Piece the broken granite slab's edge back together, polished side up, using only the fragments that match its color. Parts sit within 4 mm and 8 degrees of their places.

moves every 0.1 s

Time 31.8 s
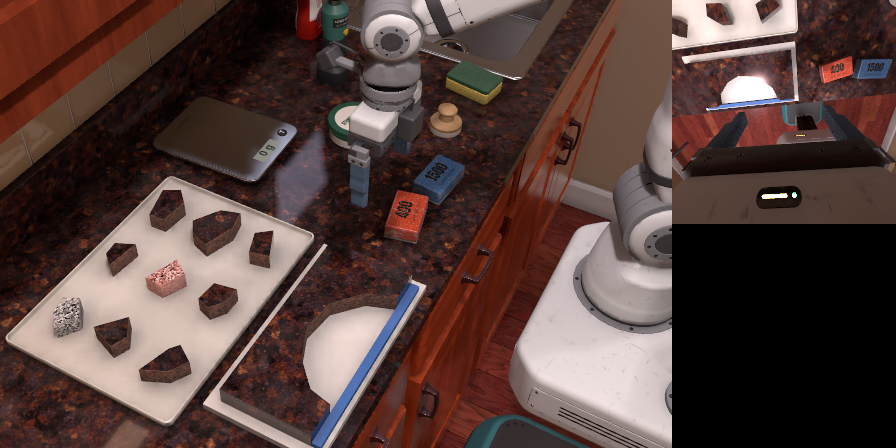C545 R518689457499600500550500587110e605597451

hold
B504500501
B512500505
B518500508
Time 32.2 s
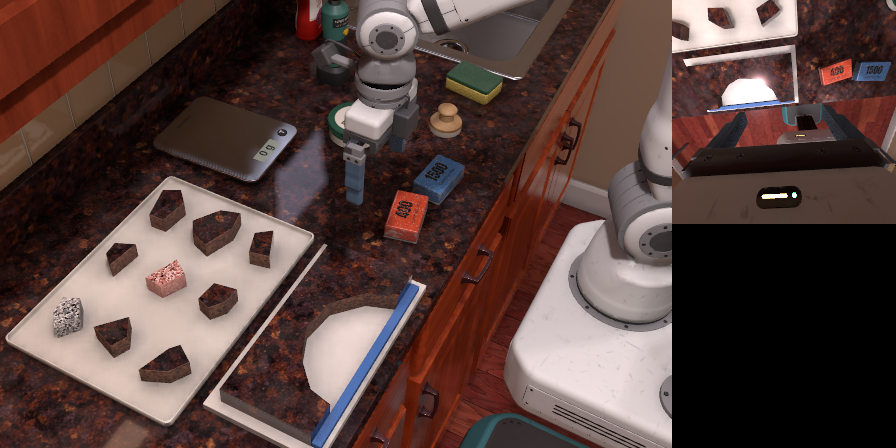C545 R515689459499600500550500587110e603597452

B518500511
hold
hold
hold
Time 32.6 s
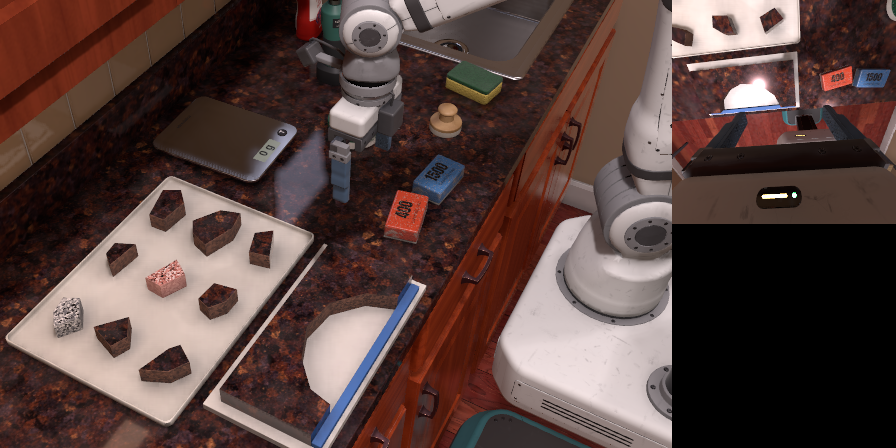C545 R512689460499600500549500587110e599597454

hold
hold
hold
hold
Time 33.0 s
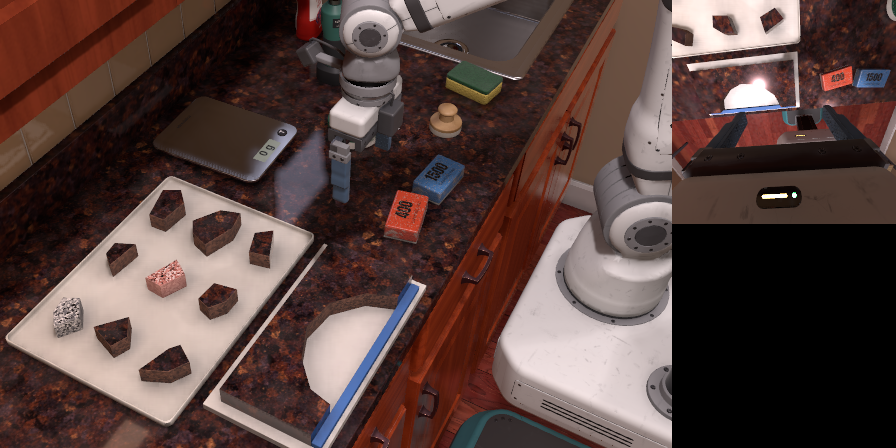C545 R512689460499600500549500587110e599597454

R498500501500497500460 B500500500
R495500502500493500460
R489500505500484500460
R484500508500475500460
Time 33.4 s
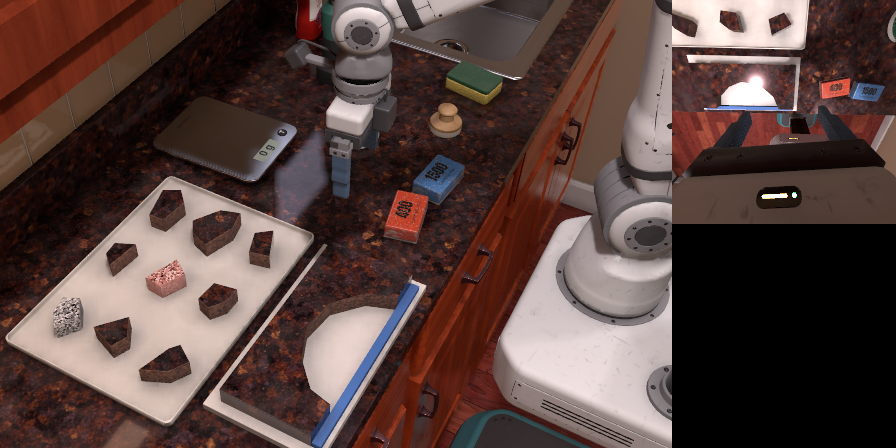C545 R509689461499600500533500594092e597597455

R478501511500466500460
R474502513500461500460
R473510513500459500467
R473520513500458500500
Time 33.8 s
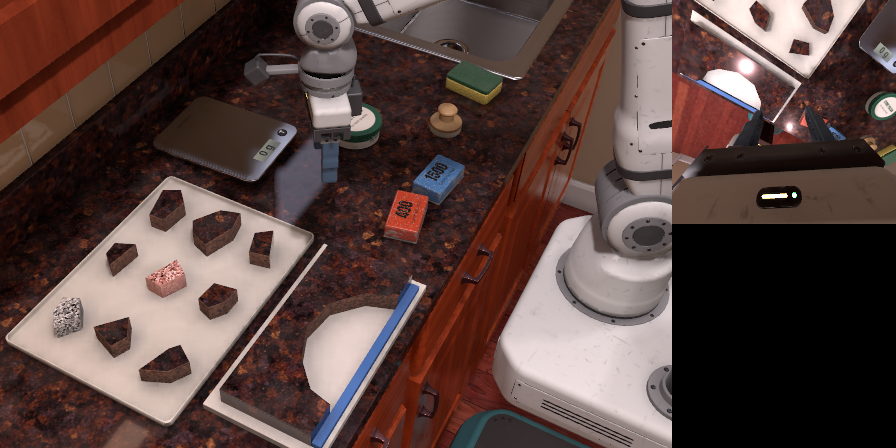C545 R499691466499600500484500599060e586599456

R473533513500458501500
R473543513500459501500
R473549513500459500500
R473551513500458500500
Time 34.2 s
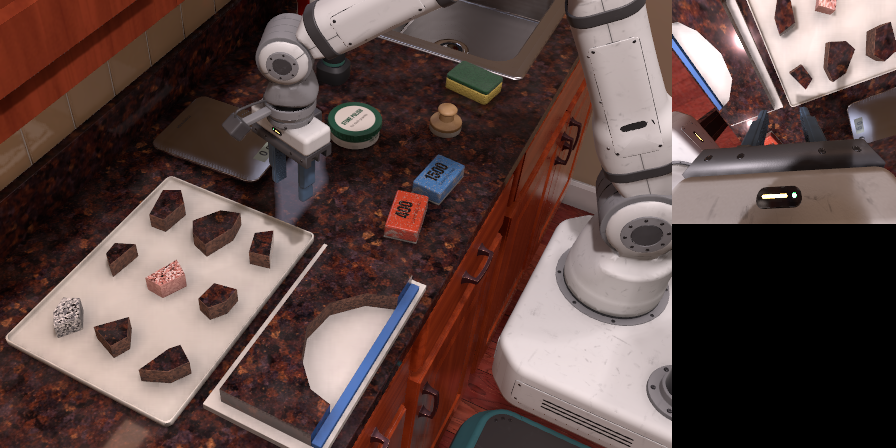C545 R488708471500600500430500571045e568605460

R474551513500459501500
R477550512500462501500
R481546509500470501500
R487541506500479501500
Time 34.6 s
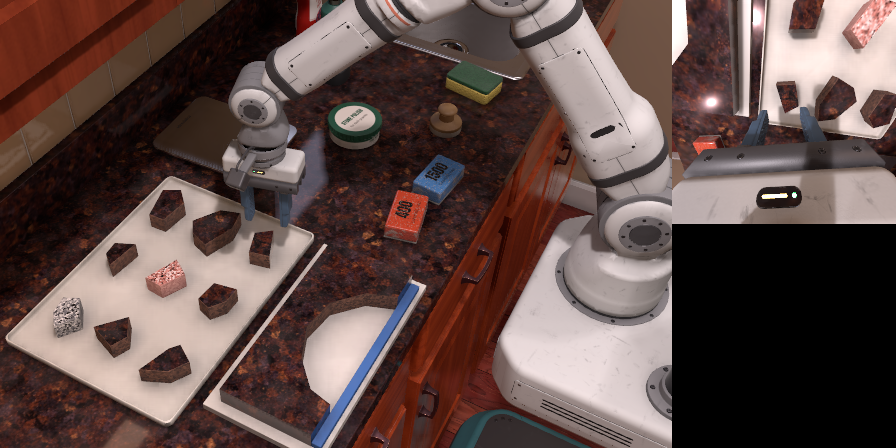C545 R477729476500600499403500525045e551615464

R493527503500489501500
R498514502501496500500
R500505501
hold
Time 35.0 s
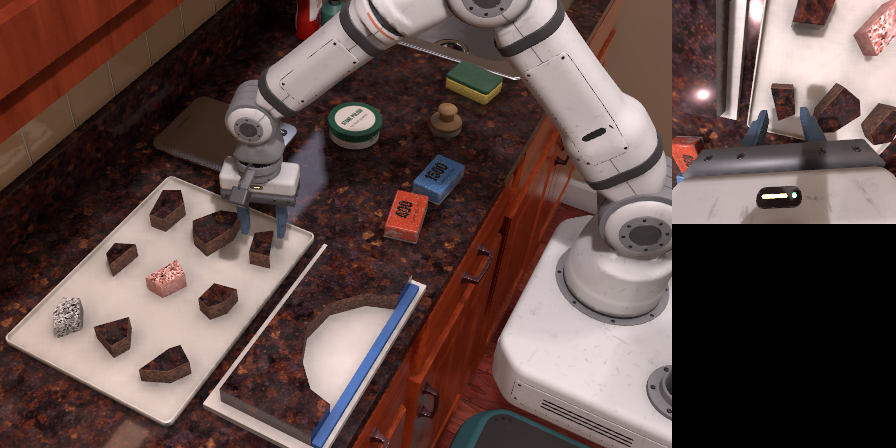C545 R475738477500600500401500514045e545619465

hold
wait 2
R500502498500500501500
R499506498500501501500
R499510498500501501500
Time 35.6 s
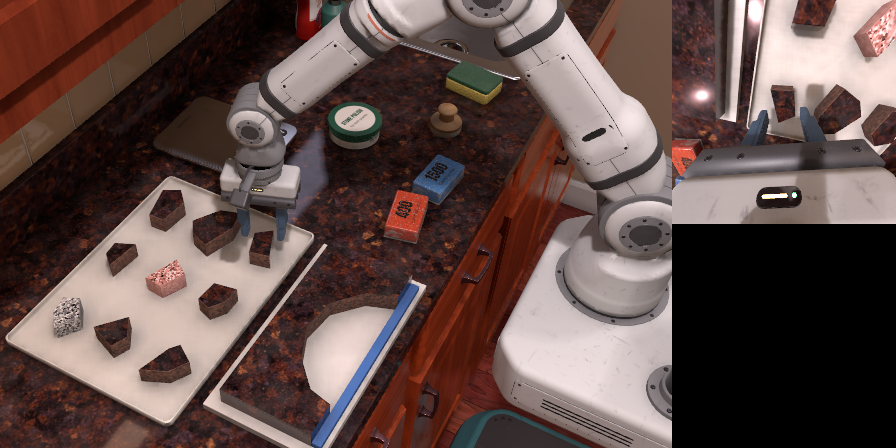C545 R475739477499600500401499515045e545619465

R499512499
R500510499
R500507500
R500504500
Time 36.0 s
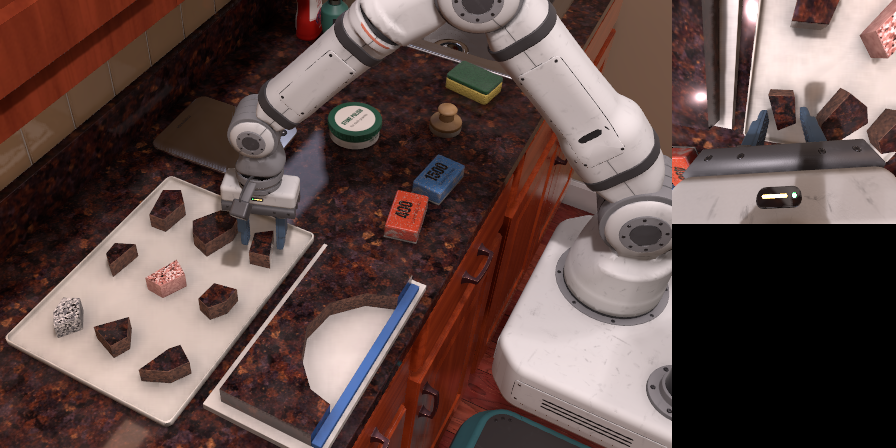C545 R475743476498600500401498515045e543621465

hold
hold
hold
R500499500500500500460
R500500500500500500460
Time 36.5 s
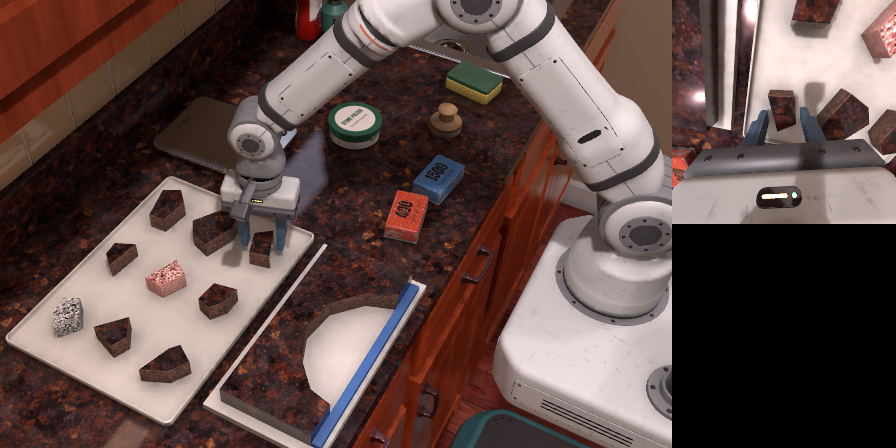C545 R475743477498600500401498515045e543621465

R500500500500500500460
R500500500500500500463
hold
hold
R500498500
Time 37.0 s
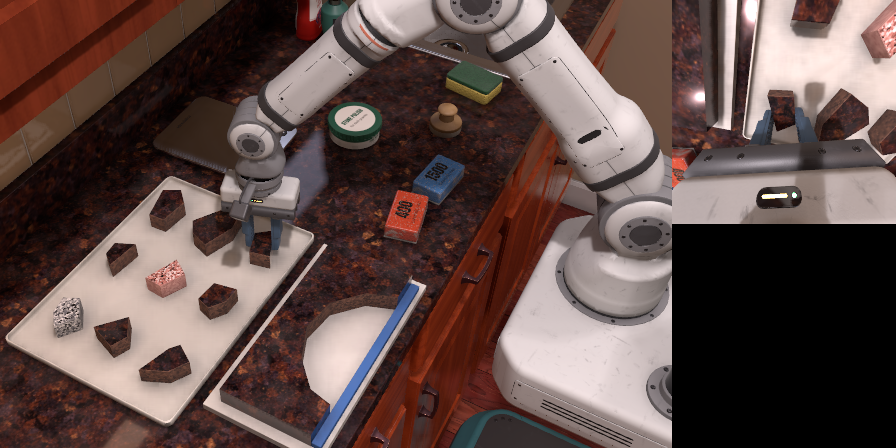C545 R475744477498600500401498515031e542621465

R500494500
R500486500
R501475499
R503470494500501500500
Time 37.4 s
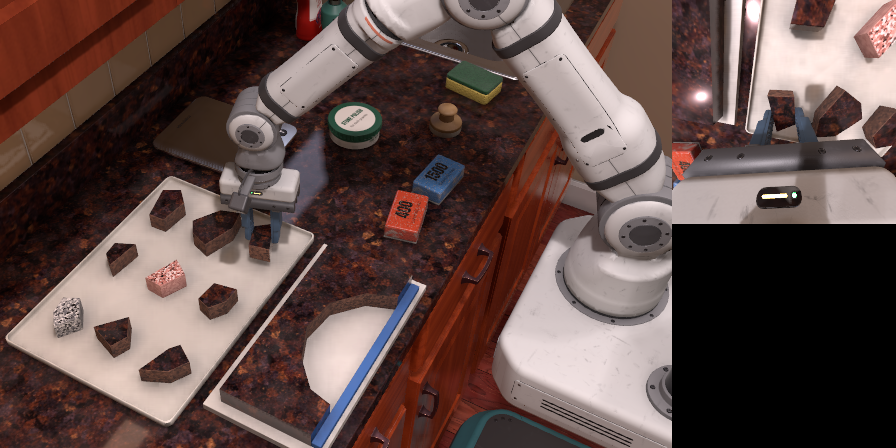C545 R475738476498600500401498515030e546619465

R506470485500503500500
R512478472500505500500
R518489459500508500500
R521496450500510500500
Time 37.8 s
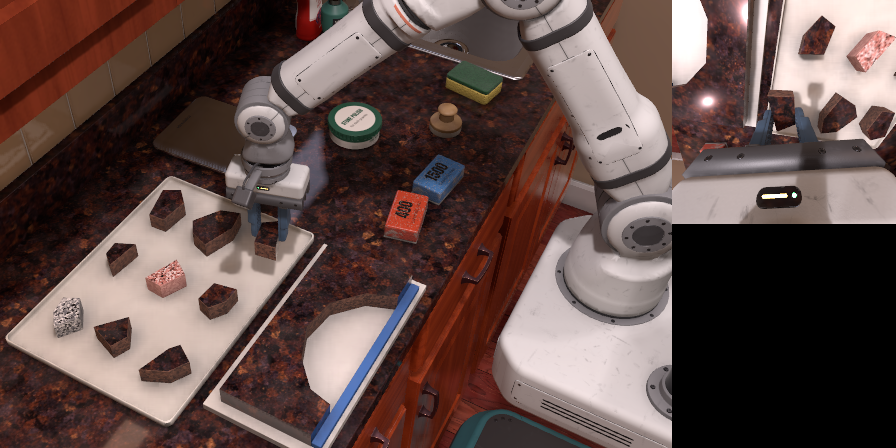C545 R480729465498600501403498523030e553613459

R523499446500510500500
R523499445499510500500
R524499445499511500500
R523500445500511499500
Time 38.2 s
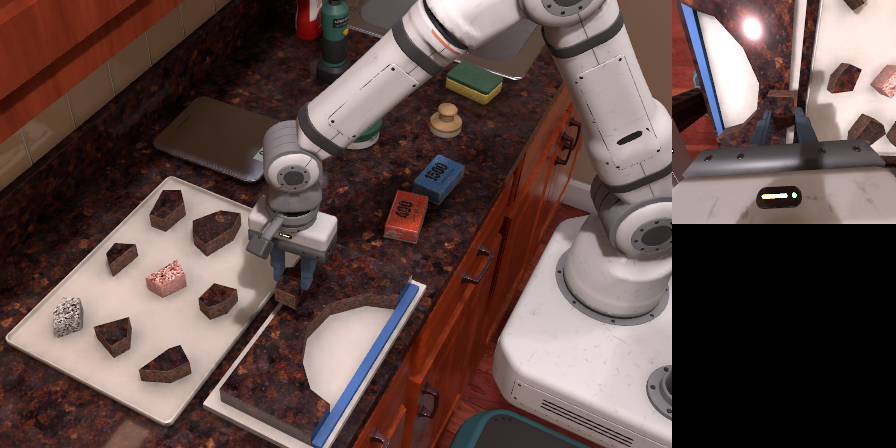C545 R488729445498600501407498536030e560609449

R523500445500510499500
R522500446499510500500
R521499450499510500500
R518501460499508500500
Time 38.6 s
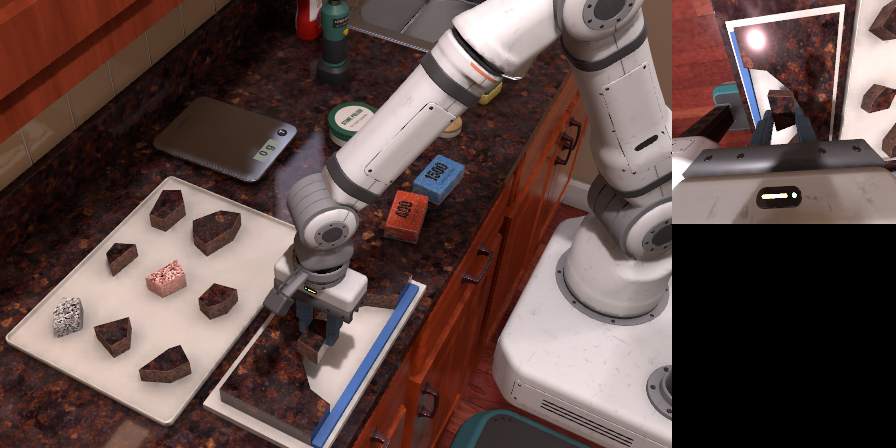C545 R498729421498600501413498550030e565607440

R511505473500505500500
R505507486
R502506494
R501503499
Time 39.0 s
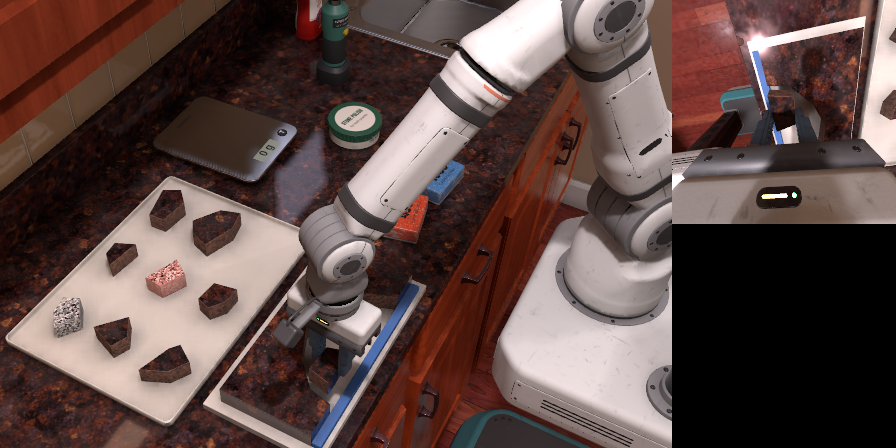C545 R502731411498600501417498555030e565608436

R500501500
hold
hold
hold
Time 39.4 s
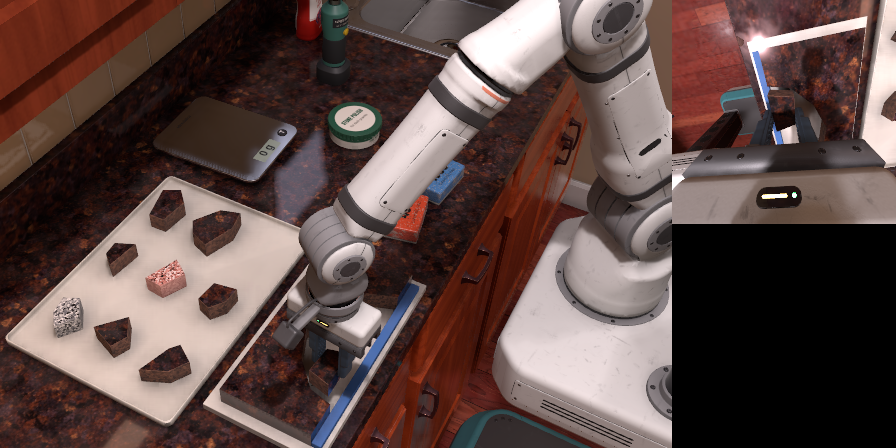C545 R502732411498600501417498555030e565608436

R502502500499501500500
R503505500
R502505500
R500503499
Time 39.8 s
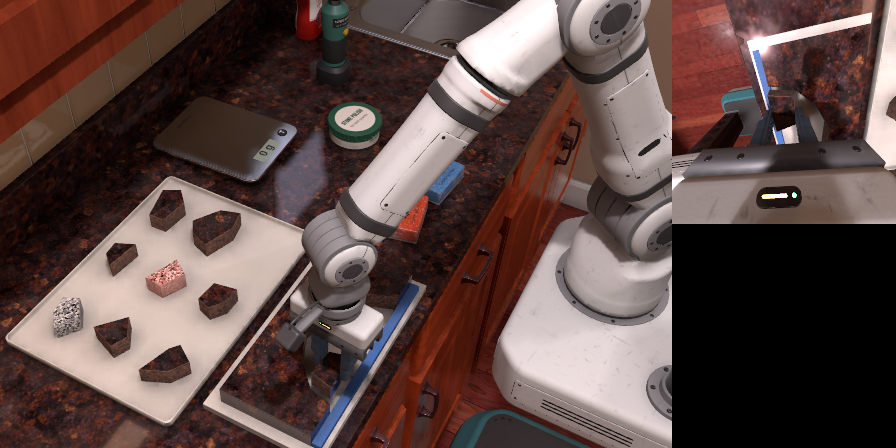C545 R503733411498600500417499556030e564608436

R500502499
R500503500
R501506501
R500509500
